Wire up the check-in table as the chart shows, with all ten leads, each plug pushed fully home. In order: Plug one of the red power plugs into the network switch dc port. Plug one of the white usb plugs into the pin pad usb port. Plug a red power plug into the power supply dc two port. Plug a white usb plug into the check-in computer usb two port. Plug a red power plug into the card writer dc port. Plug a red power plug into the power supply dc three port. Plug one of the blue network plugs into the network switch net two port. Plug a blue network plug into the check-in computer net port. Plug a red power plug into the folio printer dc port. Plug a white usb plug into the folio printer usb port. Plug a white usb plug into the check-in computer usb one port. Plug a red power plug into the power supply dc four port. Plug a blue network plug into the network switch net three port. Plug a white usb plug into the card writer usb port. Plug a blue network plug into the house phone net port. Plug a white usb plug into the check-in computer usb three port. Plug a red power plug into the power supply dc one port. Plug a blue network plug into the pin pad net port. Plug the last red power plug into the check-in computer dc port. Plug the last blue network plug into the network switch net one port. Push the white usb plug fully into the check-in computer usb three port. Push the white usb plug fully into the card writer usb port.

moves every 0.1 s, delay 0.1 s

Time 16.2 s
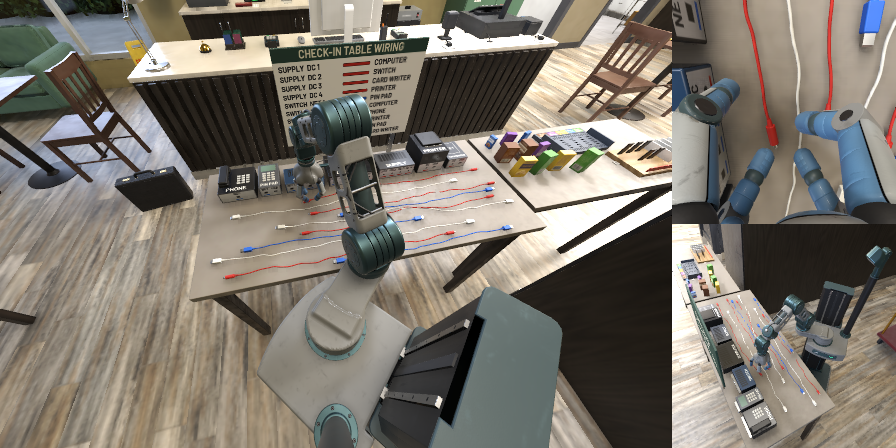C554 R478665405500600500445500416074t500435664i529500658m500528658r472500658e506560352 E446554

Rt500523498
Rt500516497
Rt500510496
Rt500509496
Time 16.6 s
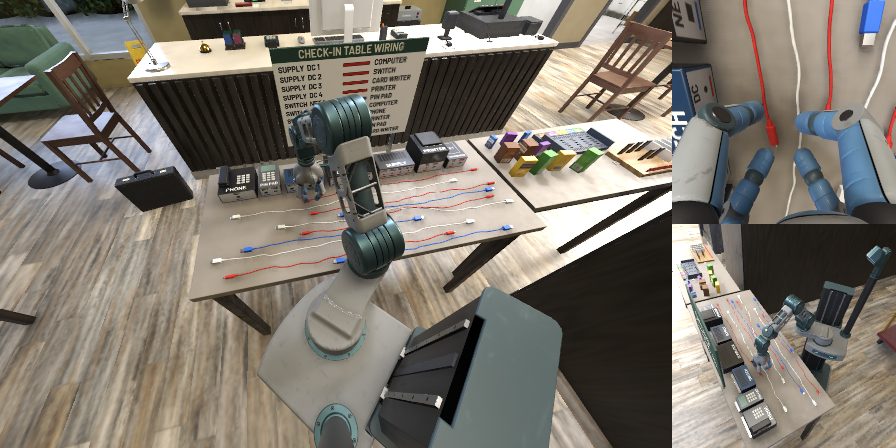C554 R478665405500600500446500416047t500463662i529500658m500528658r472500658e506560352 E446554

Rt500507496
hold
R500501501500499499500
R498507506501494495500
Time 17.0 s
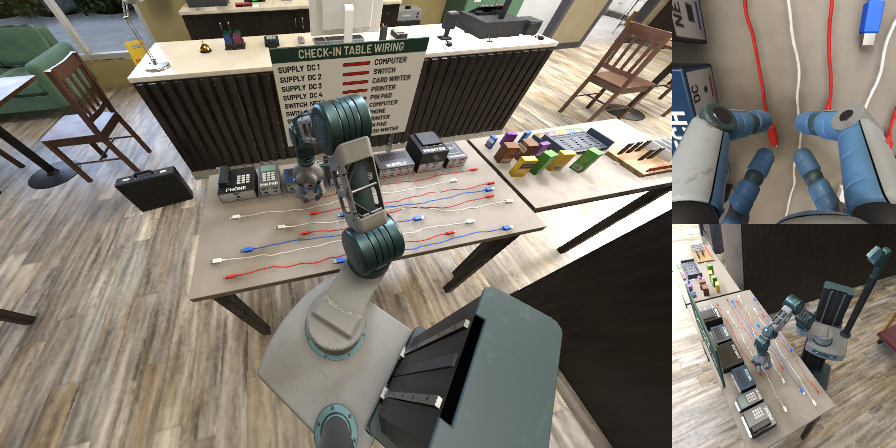C554 R478665406501600500446501416038t500471658i529500658m500528658r472500658e506561352 E446554

R496514511502489492500
R496517511503488491500
R498516509503491493500
R499513505502495496500
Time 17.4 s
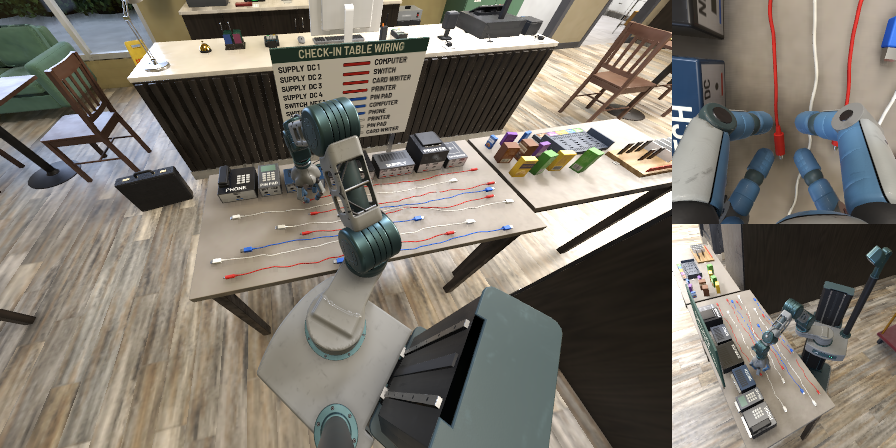C554 R478671410511599504459508409038t500471658i529500658m500528658r472500658e498565356 E446554

R499510501501498498500
R500505500
R500502500
hold
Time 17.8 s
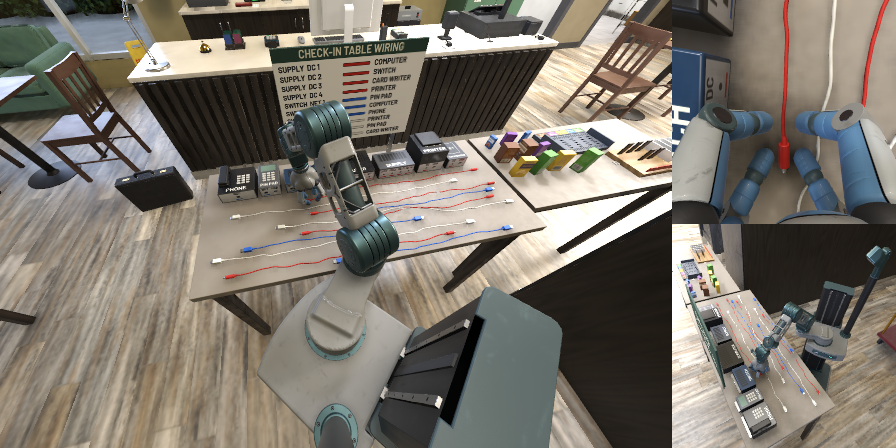C554 R477674410513599505461510408038t500471658i529500658m500528658r472500658e496566357 E446554

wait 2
R500500499
R500501499
R500502500
R500502500
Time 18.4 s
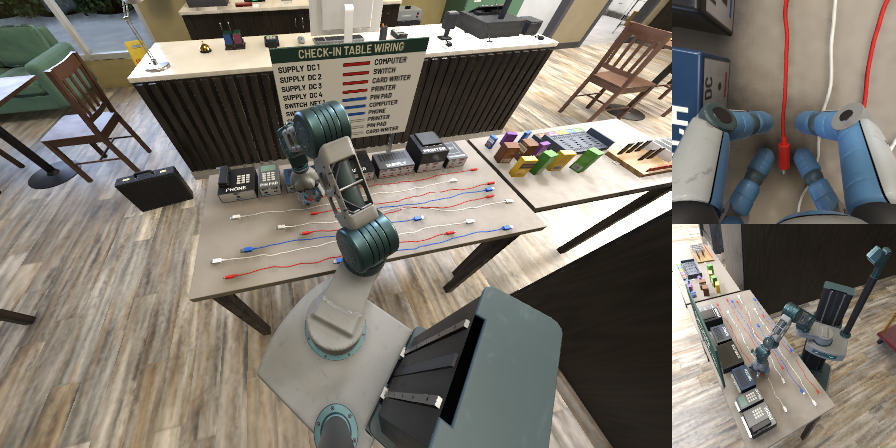C554 R477675410513599505461510408038t500471658i529500658m500528658r472500658e496566357 E446554

R500502500
hold
R500501500
R500502500
R500503500
R500500500
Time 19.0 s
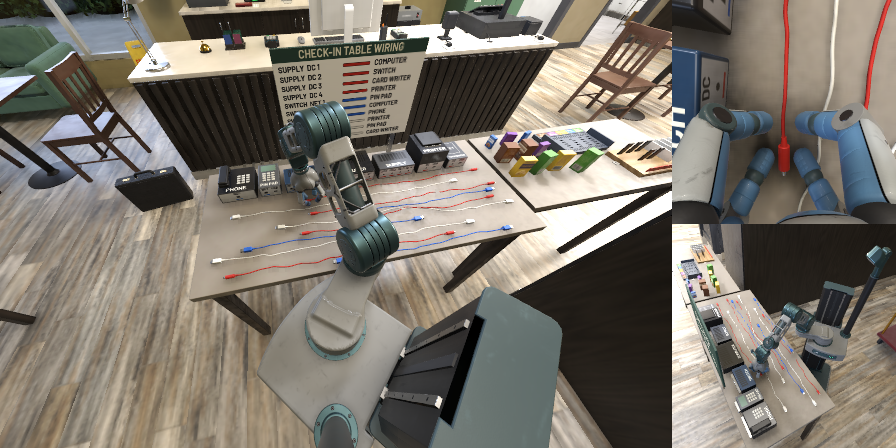C554 R477675410513599505461510408038t500471658i529500658m500528657r472500657e496567357 E446554

hold
Rr498500501
Rm500501500r499500500
hold
Rr498500500
R500500500500500501500
R501499501497500508500
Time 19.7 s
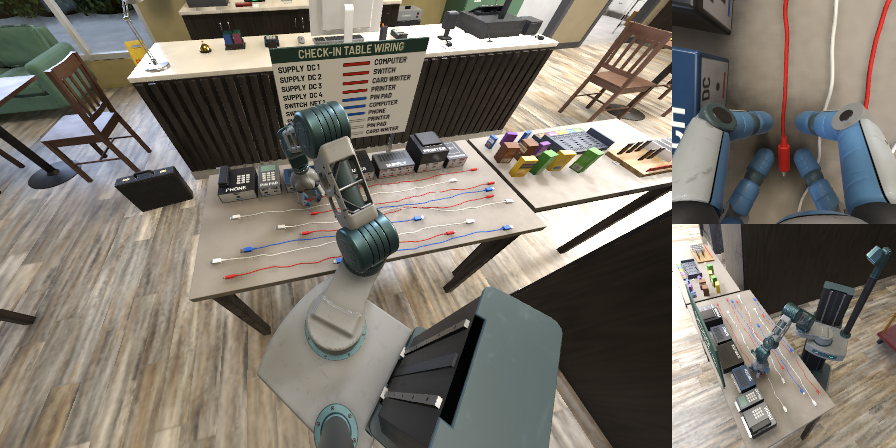C554 R477675410512599505461509408038t500471658i529500658m500529657r471500657e496566357 E446554

R503499502494500514500r499500501
R504498502495500512500r501500500
hold
hold
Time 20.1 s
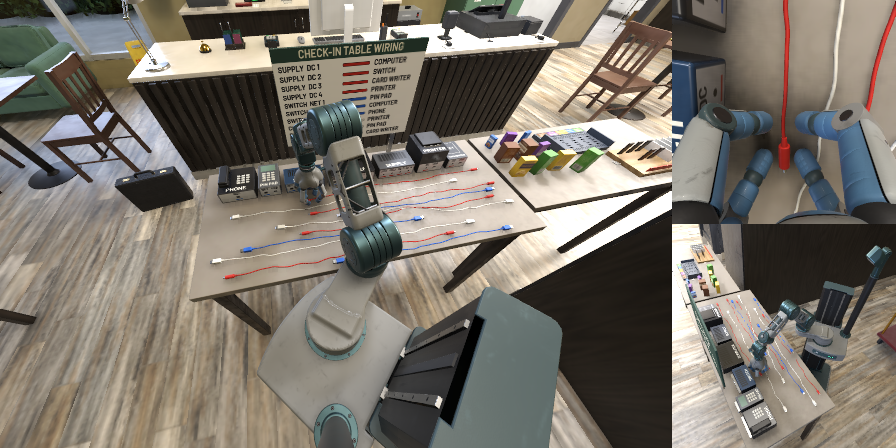C554 R478675411499600499461499408039t500471658i529500658m500529657r471500658e503566359 E446554

R500500500
hold
hold
Rm500494501r506500501
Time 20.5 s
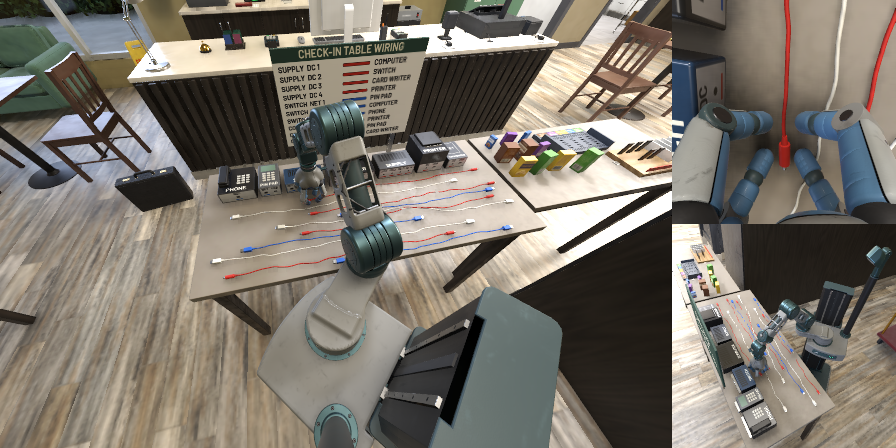C554 R478675411498600499461499408039t500471658i529500658m500529657r471500658e504566359 E446554

hold
Rm500494501r506500501
Rm500494501r506500501
Rm500494501r506500501
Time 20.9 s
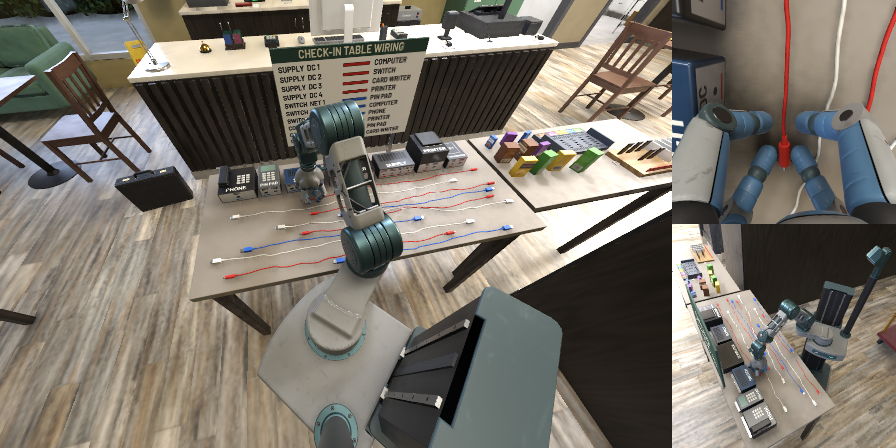C554 R478675411498600499461499408032t500471658i529500658m500522659r478500659e504566359 E446554

Rm500494500r506500500
Rm500492499r508500499
Rm500492498r508500498
Rm500491498r509500497
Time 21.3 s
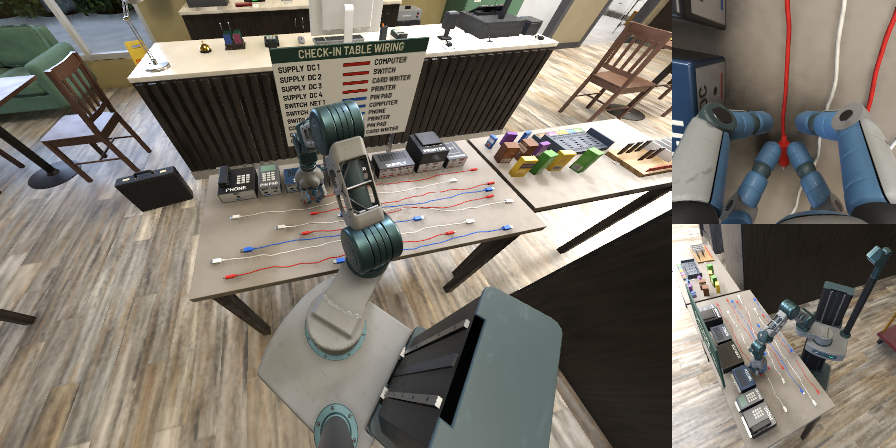C554 R478675411498600499461499408026t500471658i529500658m500516659r484500659e504566359 E446554

Rm500490497r511500496
Rm500488495r512500495
Rm500487494r513500494
R501500500
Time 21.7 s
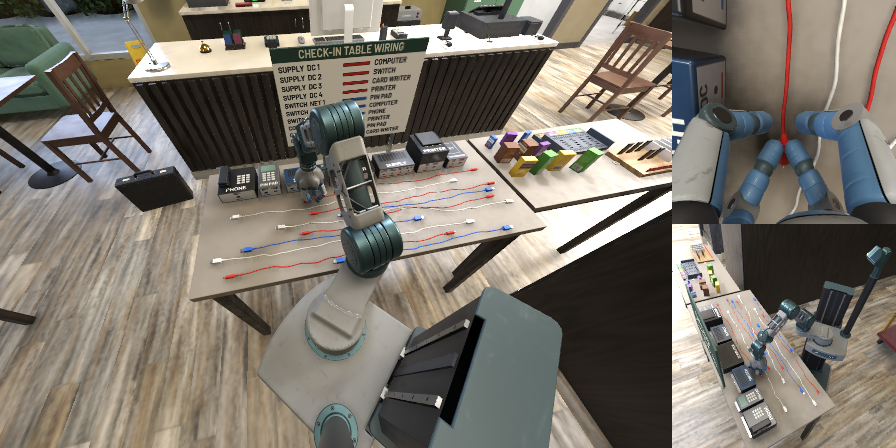C554 R478674411498600499461499408024t500471658i529500658m500515660r486500659e504566359 E446554

R501497500r513500494
R501493500
R500487499
R501483497500501500500
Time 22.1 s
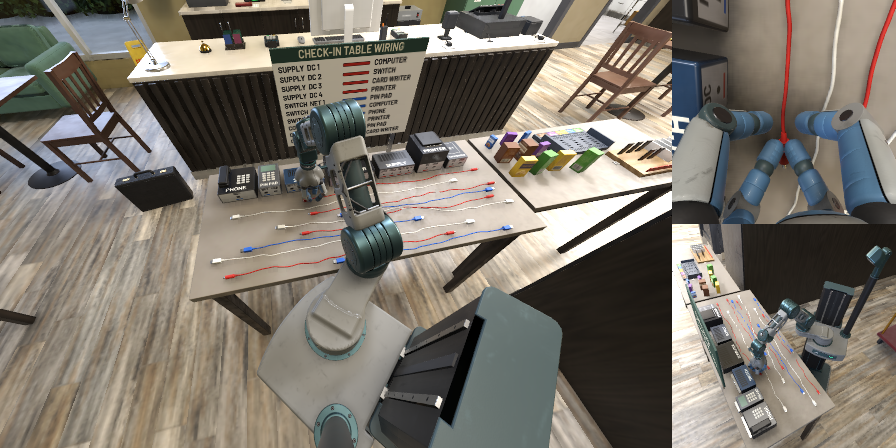C554 R478671410498600499460499408024t500471658i529500658m500514659r486500659e504565357 E446554

R503484494500508500500
R505488490500516499500
R506492489500523499500
R507495490500526499500
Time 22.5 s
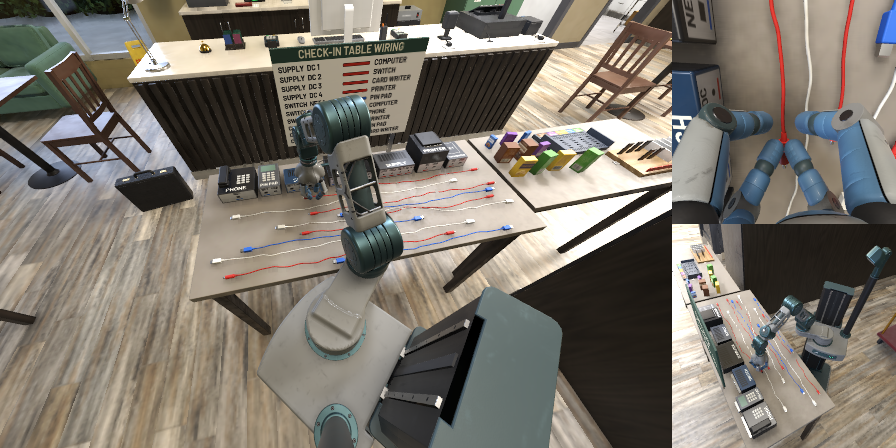C554 R480666406499600500438500421024t500471658i529500658m500514659r486500659e506561353 E446554

R509497491500527499500
R510499493500528498500
R510500496499528498500
R510501497499527499500
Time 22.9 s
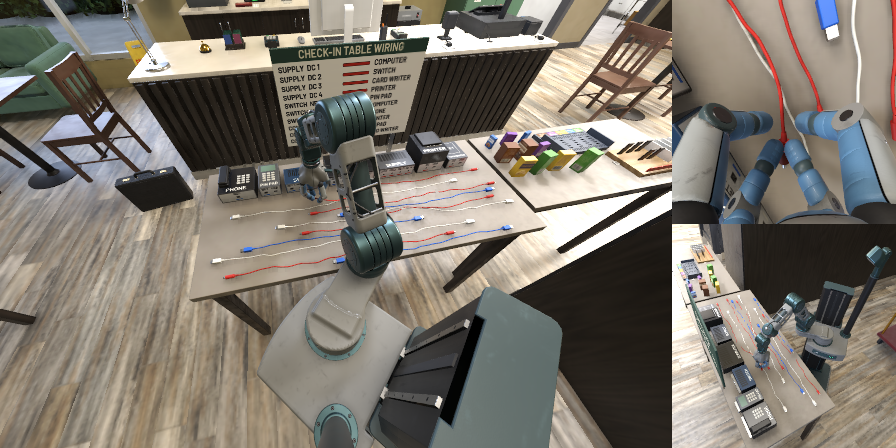C554 R484665404501600500414501448024t500471658i529500658m500514659r486500659e508558351 E446554

R509501498499527499500
R509502498499527499500
R508502500499527499500e504502501
R509503502500528499500
